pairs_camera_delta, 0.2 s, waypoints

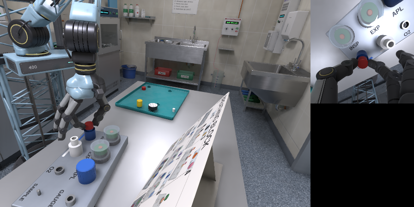R -229 65 600, -10 91 41, -78 19 -60, 22, tips 0 -22 174, 30 94 176, 0 23 177, -30 94 176. Base. Camera 439, 6 -90 -43

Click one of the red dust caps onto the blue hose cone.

position x=+0 y=-2 z=-1 rotation rx=+0.1 ry=+0.0 rz=+0.1 grip=-1 thumb thumb_x=+0 thumb_y=+0 thumb_z=+0 index index_x=+0 index_y=+0 index_z=+0 middle middle_x=+0 middle_y=-1 middle_z=+0 ring ring_x=+0 ring_y=+0 ring_z=+0 | base forward=+0 left=+0 turn_left=+0.0
